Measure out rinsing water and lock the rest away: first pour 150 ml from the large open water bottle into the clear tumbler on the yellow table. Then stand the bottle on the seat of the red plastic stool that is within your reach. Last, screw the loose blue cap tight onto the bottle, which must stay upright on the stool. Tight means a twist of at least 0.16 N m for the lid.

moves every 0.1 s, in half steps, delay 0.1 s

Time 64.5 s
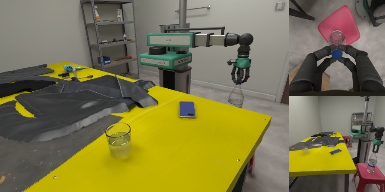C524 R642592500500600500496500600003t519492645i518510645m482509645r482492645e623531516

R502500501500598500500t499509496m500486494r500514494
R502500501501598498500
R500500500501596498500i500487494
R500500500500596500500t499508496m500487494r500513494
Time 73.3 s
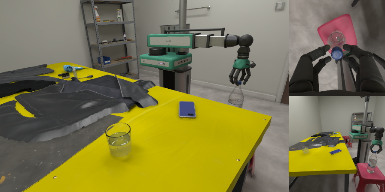C524 R642594500500600500408500462031t518476647i518523647m482524647r482476647e623532516

R500500500500420500500
R500500500500438500500
R500500500500466500500
R500500500500488500500
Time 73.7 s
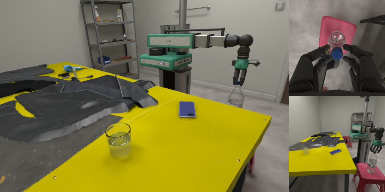C524 R642594500500600500446500416031t518476647i518523647m482524647r482476647e623532516

hold
hold
hold
R500494500
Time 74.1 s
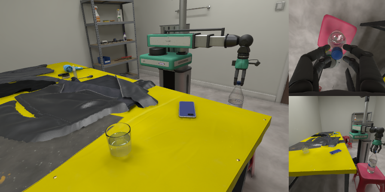C524 R642594500500600500451500413031t518476647i518523647m482524647r482476647e623532516

R500486500e501486498
R500486500e501486498
hold
hold
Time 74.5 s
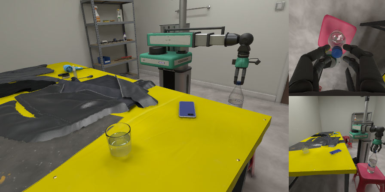C524 R642592500500600500451500413031t518476647i518523647m482524647r482476647e623530516

R500500500t500502500i500498500m500498500r500502500
Rt500510500i500490500m500490500r500511500
Rt500512500i500488500m500488500r500512500
Rt500506500i500495500m500494500r500506500
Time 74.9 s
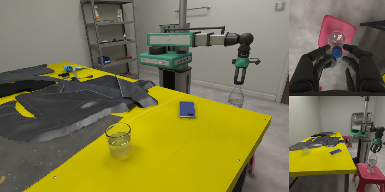C524 R642592500500600500451500413026t518479647i518521647m482522647r482479647e623530516

Rt500507497i500490496m500490496r500510496
Rt500512494i500482492m500482492r500518492
Rt500514494i500480491m500480491r500520491
hold
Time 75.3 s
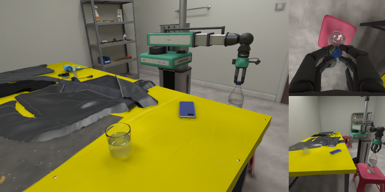C524 R642592500500600500451500413007t519489645i518511645m482512645r482489645e623530516

Ri500483492r500518492
Rt499511495i500482492m500483492r500518491
hold
Rt499512494i500481491m500482491r500519490
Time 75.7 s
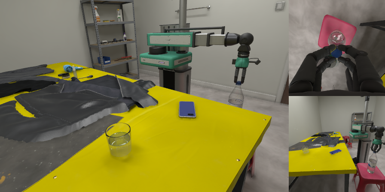C524 R642592500500600500451500413003t519491645i518510645m482509645r482490645e623530516

R500502500r500520490
R500506500i500480490m500481491
R500508500t499513493i500479489m500480490r500521489
Rt499514493i500477488m500478489r500523488
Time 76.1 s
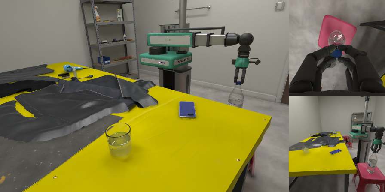C524 R642592500500600500451500413002t519491645i518510645m482509644r482490645e623531516

hold
Rm500479489
hold
hold
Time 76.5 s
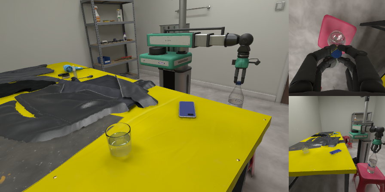C524 R642592500500600500450500413000t520493644i518509644m482508644r482490645e623531516

R500502500500522500500
R502502501500544500500
R503502499501564498500
R503502499501576498500
